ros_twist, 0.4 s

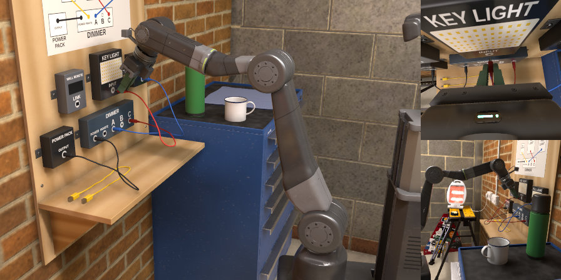R 676 -226 250, 57 -14 -81, -24 -97 0, 11. Base. Camera 188 1148 589, 15 -93 -33, -99 -16 1

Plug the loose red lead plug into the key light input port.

twist: {linear: {x: 0.023, y: -0.004, z: -0.003}, angular: {x: 0.00, y: 0.00, z: 0.00}}
gripper: {position: 0.000}
cmd_vel: {linear: {x: 0.000, y: 0.000}, angular: {z: 0.000}}
